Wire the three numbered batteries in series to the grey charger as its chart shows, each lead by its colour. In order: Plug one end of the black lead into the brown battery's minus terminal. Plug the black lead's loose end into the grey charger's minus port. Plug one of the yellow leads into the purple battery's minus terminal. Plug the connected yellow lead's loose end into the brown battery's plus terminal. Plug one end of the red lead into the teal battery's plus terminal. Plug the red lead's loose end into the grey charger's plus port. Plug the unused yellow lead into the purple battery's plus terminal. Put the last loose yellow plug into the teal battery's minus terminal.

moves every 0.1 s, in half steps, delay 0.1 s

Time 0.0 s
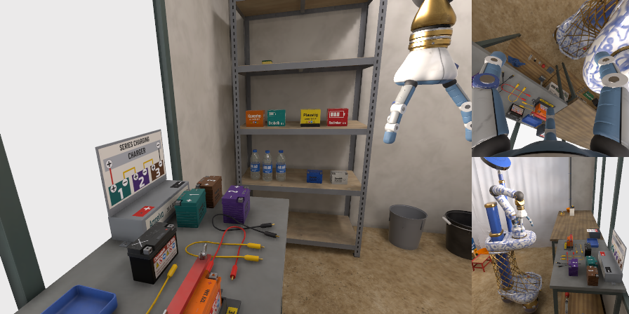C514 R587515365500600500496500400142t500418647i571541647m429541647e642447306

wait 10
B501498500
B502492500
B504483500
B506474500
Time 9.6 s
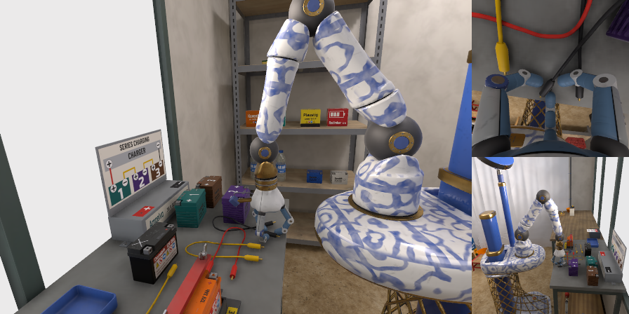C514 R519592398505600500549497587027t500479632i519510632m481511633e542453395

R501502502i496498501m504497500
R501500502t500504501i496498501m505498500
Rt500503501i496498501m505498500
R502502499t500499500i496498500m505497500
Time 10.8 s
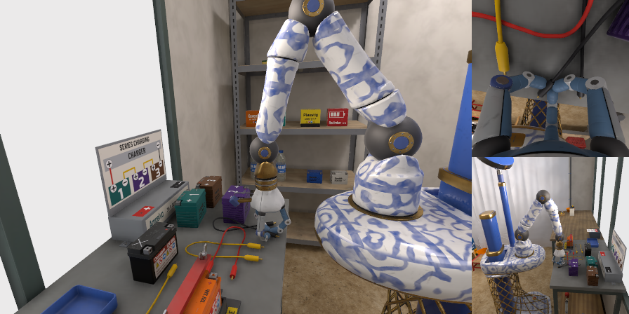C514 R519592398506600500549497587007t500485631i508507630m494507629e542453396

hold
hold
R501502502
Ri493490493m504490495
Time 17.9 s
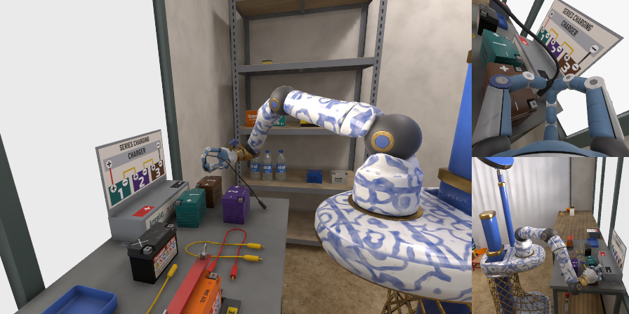C514 R465558468422505438438489577007t500485631i508506631m493506631e539501451

R511502504
R511504504
R508504504
R501506502
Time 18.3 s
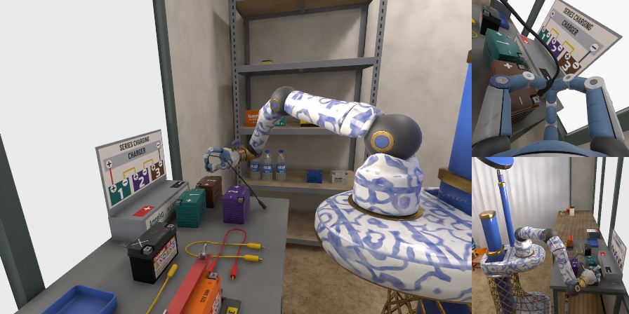C514 R468559469422505438438489577007t500485631i508506631m493506631e539502451

R496508501
R493508501
R493508498
R493510498
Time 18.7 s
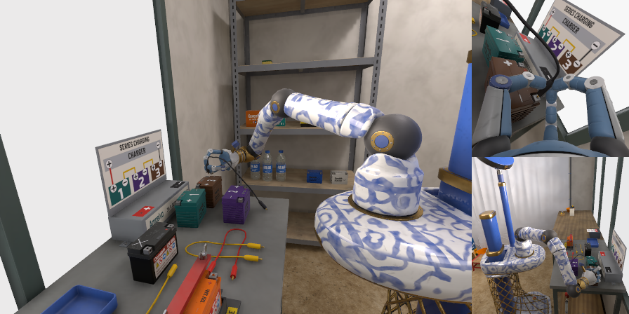C514 R467561469422505438438489577007t500485631i508506631m493506631e539503452

R493510498
R492510499
R492508499
R493510498
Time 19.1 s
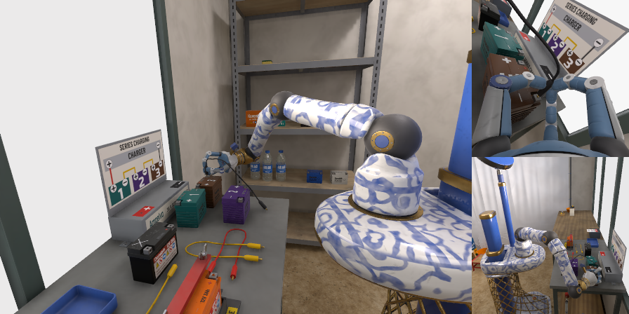C514 R465563469422505438438489577007t500485631i508506631m493506631e539505452

R493510498
R500498500
hold
R503496500
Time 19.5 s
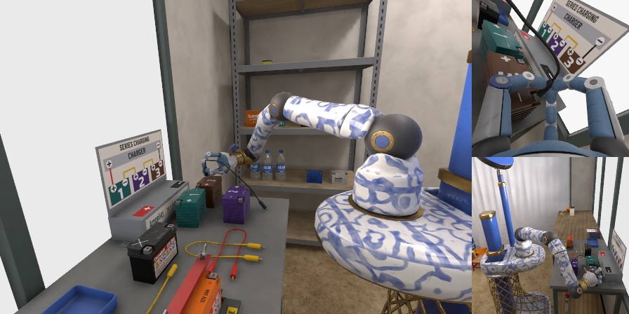C514 R465563469422505438438489577007t500485631i508506631m493506631e539506452

hold
hold
hold
R500502500500500497500
hold
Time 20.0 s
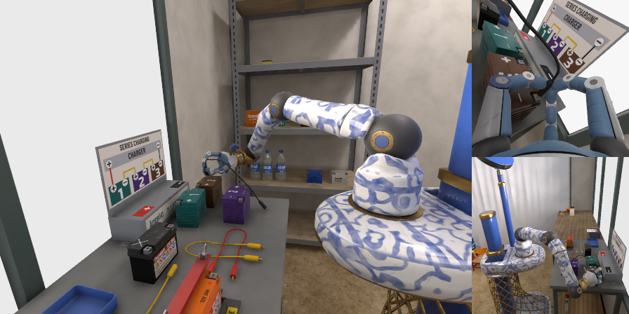C514 R465563469422505438438489577007t500485631i508506631m493506631e539506452

R500502500500500497500
R500502500500500497500
R500504500498500494500
R500504500498500491500
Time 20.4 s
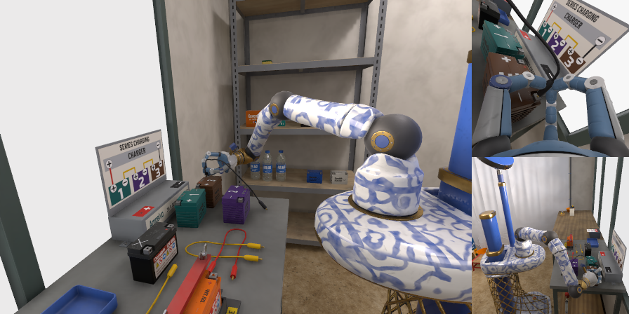C514 R465563469422506438437490577007t500485631i508506631m493506631e539505452

R501504502498500491500
R501504502496502493500
R501504502496502493500
hold
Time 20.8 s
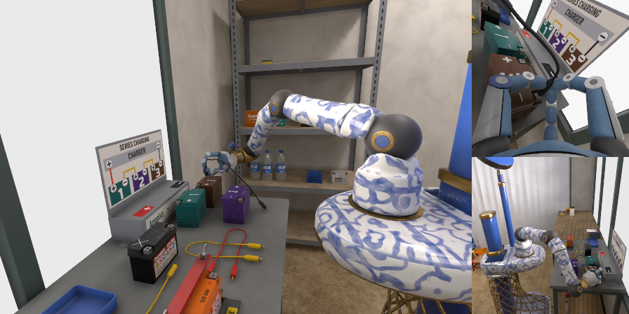C514 R465564469422509438437495578007t500485631i508506631m494506631e538504451

hold
Rt500518485i492487490m502488495
R502506499t500522480i486484483m509485488
R500510497503500500500t500523479i485484482m510484487
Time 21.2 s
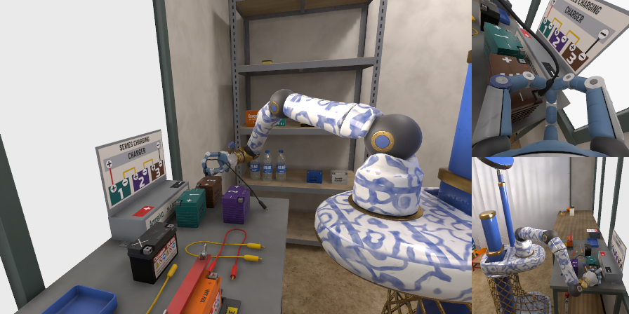C514 R465564469422510438438497578007t500485631i509506631m494506631e538504451

R500510497504500499500t500521482
R500510500505500496500t500520483
R500512500503500500500
R503512500501500504500
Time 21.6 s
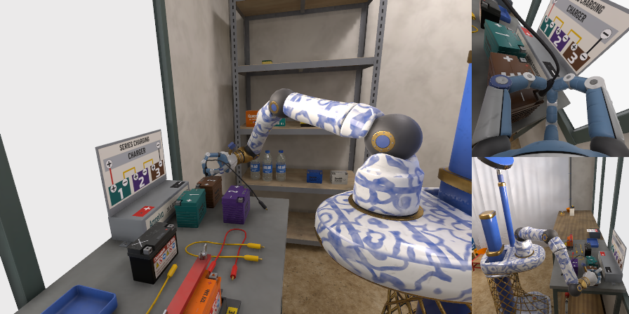C514 R465564469422512438437495578006t500486630i508506630m495506631e538503451

R503512503497500505500
R500512503494500502500
R500510503495500497500m507483488
R498510501496500493500
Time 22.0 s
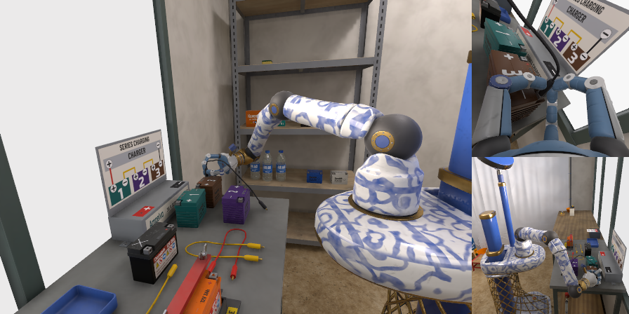C514 R465566469422509438437494578006t500486630i508506630m495506631e538506452

R498512501499500496500
R500512500503500500500
R500514500
hold
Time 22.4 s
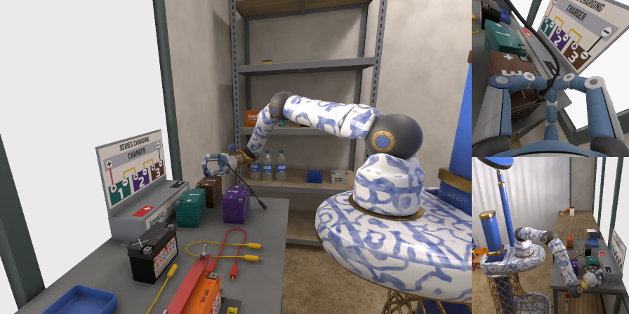C514 R465566469422510438437497578005t500486630i509506630m495506631e538506452

Rt500518488i480487480m517487479
hold
R500514500
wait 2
R498500501t500509494i489492491m509492490
R500498500t500500499i499500500m501500500
R501496502t500499500i501500500m499500500
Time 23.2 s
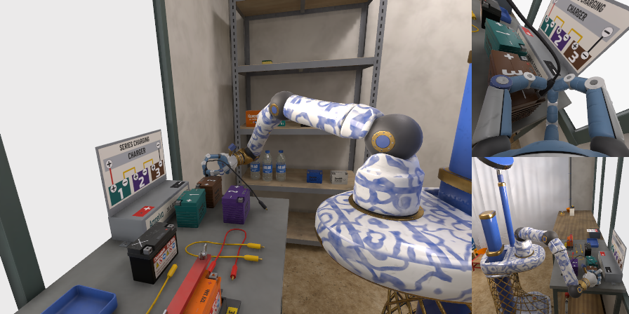C514 R465566469422511438437496578006t500486630i508507630m496507630e538505451

R503494503t500499500i501501500m499501500
R508492506t500499499i502500499m499500499
R517486512t500498499i502501500m498501499
R529476513494502492500t500493500i507503501m489504500
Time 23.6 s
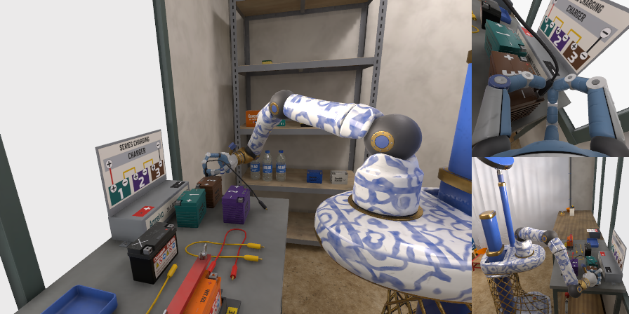C514 R466565469422511438437496578010t500483631i509508630m494508631e539504452

R538466505486504480500t500495502i507503502m488503502
R554462487476506465500t500498502i507502502
R568464470466508450500
R579472458460512442500
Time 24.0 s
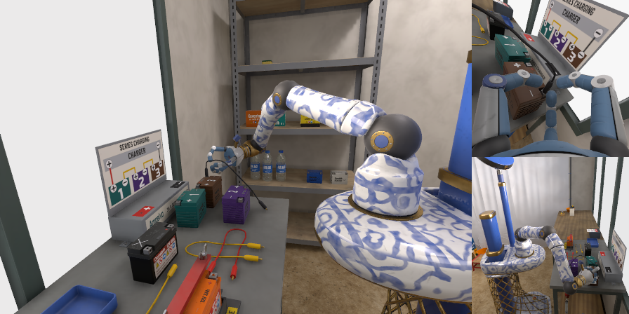C514 R474559470422516439440511579024t500478632i516511632m484511632e542495450

R586484450459514438500m499500500e507420455
R591498443459516438500e506430454
R591510443460518439500e508444460
R595522445460522439500e506456466
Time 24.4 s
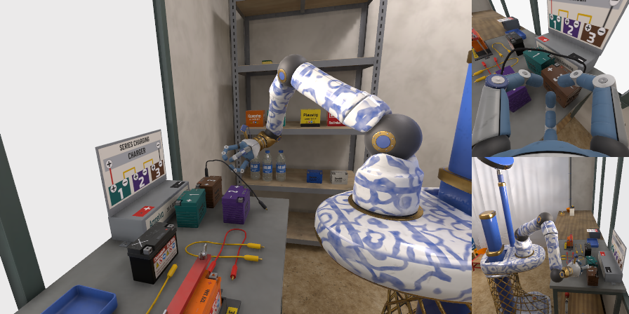C514 R491556460426531441463555575026t500479632i518511632m482511632e544477441

R593534446462524441500
R590546449464524444500
R587556451467526447500
R576564457472524450500
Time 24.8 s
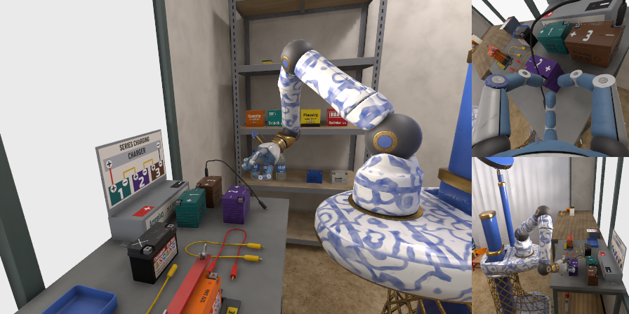C514 R510563449431544443504581559026t500479632i518511632m482511632e545470436

R563566466477522457500
R544560474482518466500
R529550481488512476500
R514538486493506488500
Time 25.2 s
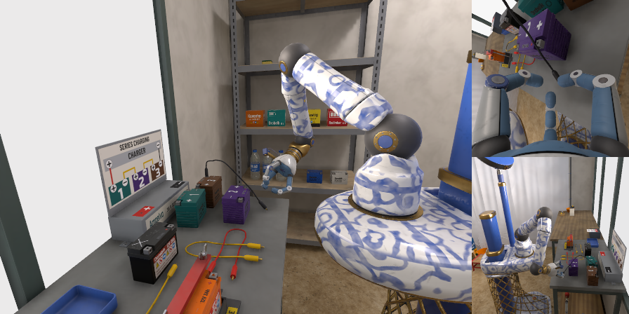C514 R524576442436554446537584540026t500479632i518511632m482511632e543473437

R504530489
R501516494
hold
hold
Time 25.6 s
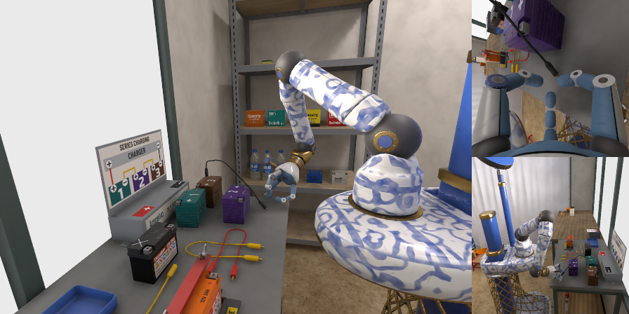C514 R525582440437556446542583536026t500479632i518511632m482511632e541477439

hold
R491502495502498499500
R481506490503494497500
R473510483505492496500e475502476
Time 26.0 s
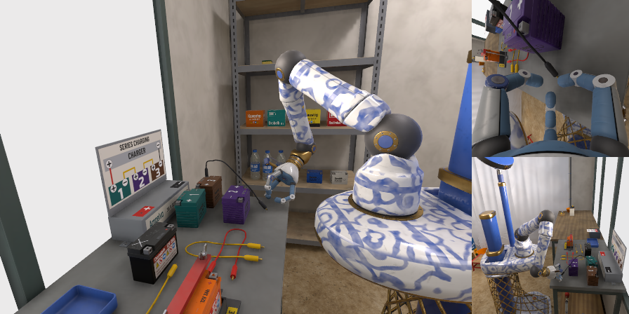C514 R524582439438557445543582537026t500479632i518511632m482511632e541477439

R471514480505490496500
R475514482502494496500
R480514485
R487512487
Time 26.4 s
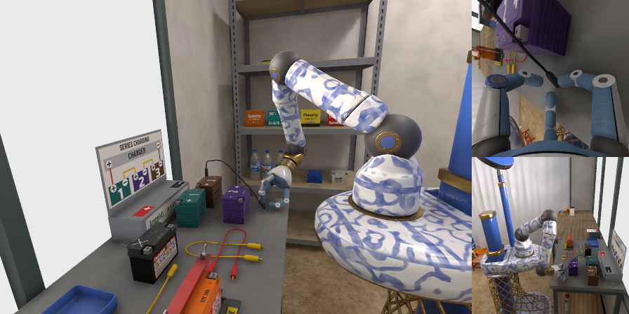C514 R519585436443559444543580541026t500479632i518511632m482511632e536477434

R491510489
R495506494
R496504495
hold
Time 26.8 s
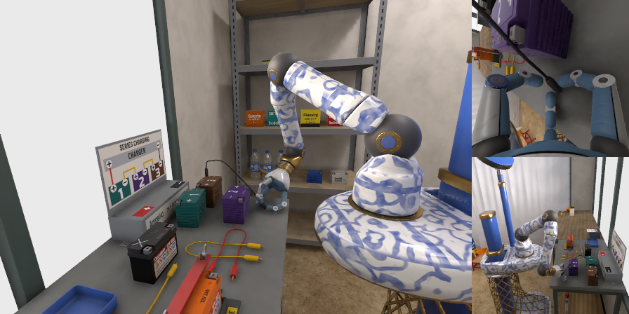C514 R517587434443559444543580541026t500479632i518511632m482511632e535478434

hold
hold
R498498501t500505500i496497500m504497500
R497498500
R497498500i496497500
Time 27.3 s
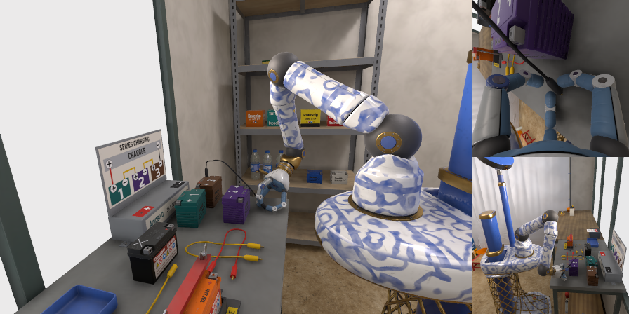C514 R517587434443559444543580541025t500480632i518510633m482511632e535478434

Rt500504500i496498500m504497500
Ri499500500m504498500
Rt500499500i499499499m501500500
Rt500502497i493496495m505498496
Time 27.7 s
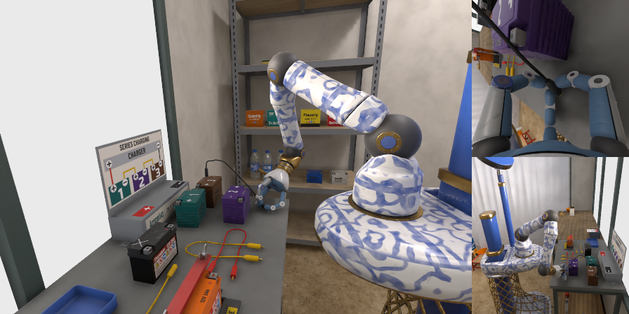C514 R517587434443559444543580541015t500485633i515509633m487507633e535478433

Rt500507495i487492491m510495492
Rt500510493i485491488m514493489
Rt500509495i486492490m513494491
Ri486491489m510497494
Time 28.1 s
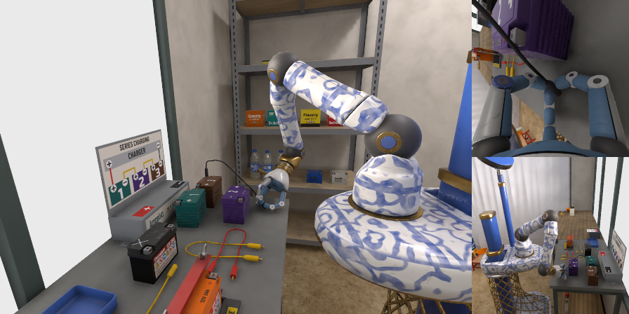C514 R517587434443559444543580541009t500487630i513508632m490503629e535478434

Rt500506497m508501497
Ri486490489
Rt500504497i489492492m505500498
Rt500502499i496497498m502500499
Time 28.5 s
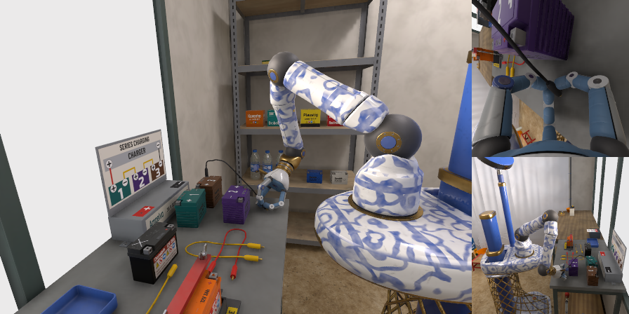C514 R517587434443559444543580541008t500488630i513508632m491502628e535478434

Rt500499500i500500499m500500499
Rt500499500i501500500m499501500
Rt500498499i501500499
Rt500498500i501501500m498502500
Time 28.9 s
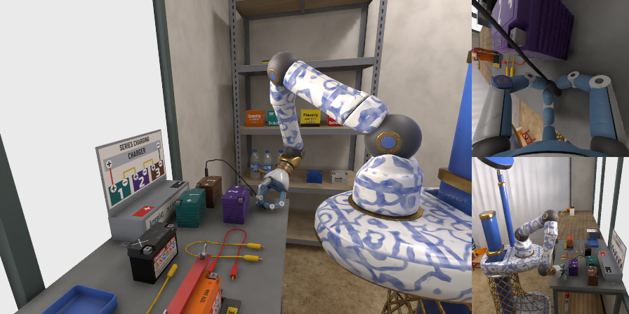C514 R517587434443559444543580541012t500486631i514510633m489502629e535478434

Rt500496500i503501499m497502500
Rt500497500i503501499m497503500
Ri502501499m498502500
Rt500498501i501500500m497503502
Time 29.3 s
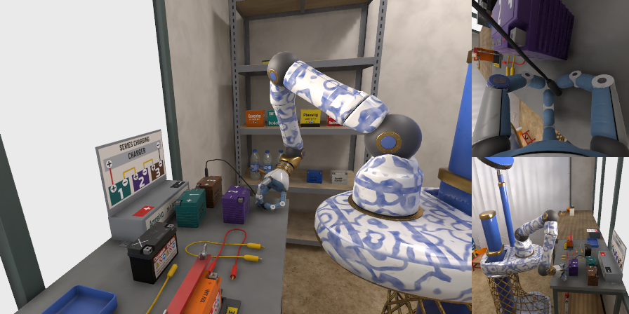C514 R517587434443559444543580541018t500483630i517511632m487504628e535478434

Rt500498502i500500501m497504503
R500498500499498506500t500498502m497504503
R501496502497496513500
R501496502496496517500m498502502
R500496500494496515500
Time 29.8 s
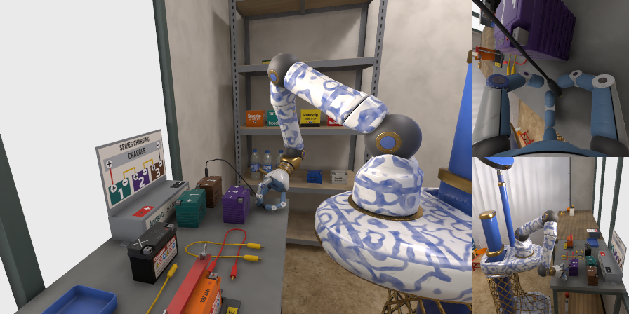C514 R517587434442558443540582541023t500480632i517511632m484508631e535479435

R500498500t500499500m499501501
hold
hold
R501498502498502507500t500503500i498498500m503499500
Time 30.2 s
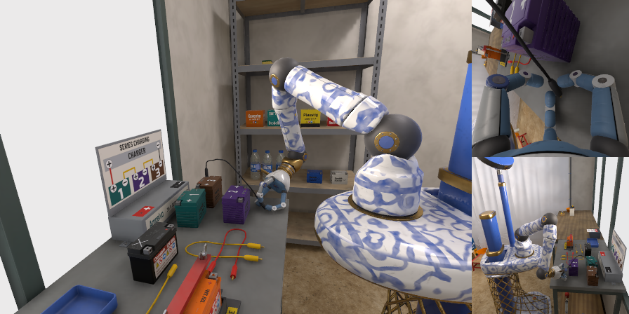C514 R517586434439551440533586540024t500480632i517511632m482510633e537481438

R503496503495504512500t500505500i496497500m505498500
R504496505
Rt500504500i496497500m505497500
R500500500500502500500t500504501i499500500m501500500
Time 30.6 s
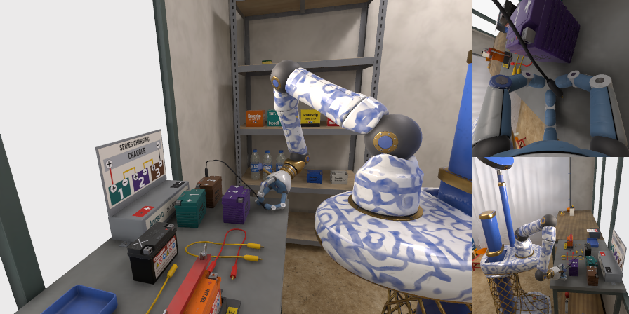C514 R517585434435546440529588537017t500484632i515509633m486508633e538483441

Ri500500499
Rt500502498i494497496m506497496
Rt500505494i488493491m512493491
Rt500508492i484490488m516491488
